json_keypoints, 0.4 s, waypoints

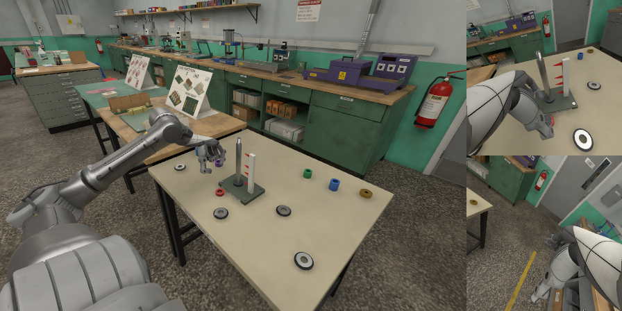R 577 -310 1108, 0 0 -100, 100 0 0, 104, tips 9 -10 133, 25 112 135, 7 113 135, -11 113 131. L 459 556 889, 7 -38 -92, -98 -17 0, 25, tips 15 -22 123, 17 -80 123, 7 -47 80, -11 -43 71. Base. Head 49 32. Camera 112 68 1311, 56 64 -53, 75 -66 0
{"right": {"points": [577.7, -310.5, 1227.6, 515.5, -310.5, 1107.7, 639.2, -310.4, 1107.4], "thumb": [8.8, -9.9, 133.1], "index": [24.9, 112.2, 134.9], "middle": [6.5, 112.7, 135.3], "ring": [-11.4, 113.1, 131.4]}, "left": {"points": [451.1, 601.3, 999.3, 437.2, 551.8, 888.5, 481.5, 559.6, 888.6], "thumb": [15.0, -22.1, 122.5], "index": [16.7, -79.6, 123.2], "middle": [6.7, -47.0, 80.3], "ring": [-10.6, -43.2, 71.3]}, "base": [0.0, 0.0, 0.000], "head": [0.852, 0.553]}

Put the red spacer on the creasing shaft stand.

{"right": {"points": [577.6, -310.7, 1227.5, 515.6, -310.6, 1107.6, 639.3, -310.5, 1107.4]}, "left": {"points": [430.8, 597.2, 958.6, 443.5, 541.1, 850.9, 480.3, 567.0, 851.2], "thumb": [14.8, -22.1, 122.5], "index": [16.1, -79.8, 124.0], "middle": [6.7, -47.4, 80.1], "ring": [-10.7, -43.3, 71.0]}, "base": [0.0, -0.1, 0.000], "head": [0.849, 0.554]}
